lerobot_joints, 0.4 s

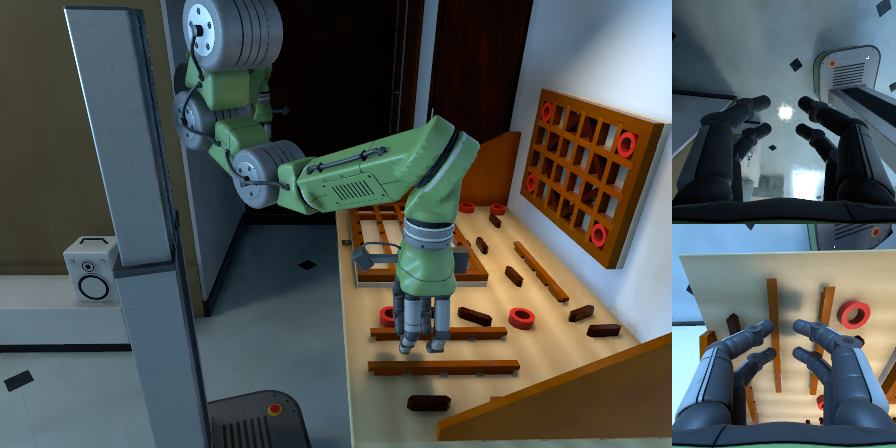R joints 60 -31 86 58 119 150 -16, 268 -510 55, 1 1 -100, 26 97 1, 20, tips 19 -18 147, 18 18 147, -18 18 147, -18 -17 146. L joints 67 -44 85 76 69 -157 81, 204 480 57, 1 0 -100, -18 -98 0, 30, tips 18 23 147, 18 -23 147, -18 -23 147, -18 23 147. Torso joints 839. Base. Camera 20 -927 445, 27 86 -43, 96 -29 1
{"right_j1.pos": 59.5, "right_j2.pos": -31.3, "right_j3.pos": 86.3, "right_j4.pos": 58.3, "right_j5.pos": 119.1, "right_j6.pos": 150.0, "right_j7.pos": -16.0, "right_grip.pos": 16, "right_thumb_x.pos": 18.6, "right_thumb_y.pos": -17.8, "right_thumb_z.pos": 146.7, "right_index_x.pos": 18.4, "right_index_y.pos": 18.0, "right_index_z.pos": 146.5, "right_middle_x.pos": -18.4, "right_middle_y.pos": 18.0, "right_middle_z.pos": 146.7, "right_ring_x.pos": -18.4, "right_ring_y.pos": -17.4, "right_ring_z.pos": 146.4, "left_j1.pos": 66.7, "left_j2.pos": -44.5, "left_j3.pos": 84.9, "left_j4.pos": 76.0, "left_j5.pos": 68.6, "left_j6.pos": -157.3, "left_j7.pos": 81.1, "left_grip.pos": 24, "left_thumb_x.pos": 18.4, "left_thumb_y.pos": 23.0, "left_thumb_z.pos": 146.7, "left_index_x.pos": 18.4, "left_index_y.pos": -23.0, "left_index_z.pos": 146.7, "left_middle_x.pos": -18.4, "left_middle_y.pos": -23.0, "left_middle_z.pos": 146.7, "left_ring_x.pos": -18.4, "left_ring_y.pos": 23.0, "left_ring_z.pos": 146.7, "t1.pos": 838.8, "forward.pos": 0.0, "left.pos": 0.0, "turn_left.pos": 0.0}

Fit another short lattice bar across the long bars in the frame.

{"right_j1.pos": 62.1, "right_j2.pos": -30.6, "right_j3.pos": 85.2, "right_j4.pos": 58.0, "right_j5.pos": 120.0, "right_j6.pos": 148.1, "right_j7.pos": -17.3, "right_grip.pos": 16, "right_thumb_x.pos": 18.5, "right_thumb_y.pos": -18.0, "right_thumb_z.pos": 146.8, "right_index_x.pos": 18.4, "right_index_y.pos": 17.6, "right_index_z.pos": 146.7, "right_middle_x.pos": -18.4, "right_middle_y.pos": 18.1, "right_middle_z.pos": 146.8, "right_ring_x.pos": -18.4, "right_ring_y.pos": -17.8, "right_ring_z.pos": 146.5, "left_j1.pos": 66.7, "left_j2.pos": -44.4, "left_j3.pos": 84.7, "left_j4.pos": 76.1, "left_j5.pos": 68.5, "left_j6.pos": -157.3, "left_j7.pos": 81.0, "left_grip.pos": 24, "left_thumb_x.pos": 18.4, "left_thumb_y.pos": 22.7, "left_thumb_z.pos": 146.9, "left_index_x.pos": 18.4, "left_index_y.pos": -22.6, "left_index_z.pos": 146.9, "left_middle_x.pos": -18.4, "left_middle_y.pos": -22.6, "left_middle_z.pos": 146.9, "left_ring_x.pos": -18.4, "left_ring_y.pos": 22.6, "left_ring_z.pos": 146.9, "t1.pos": 839.1, "forward.pos": 0.0, "left.pos": 0.0, "turn_left.pos": 0.0}
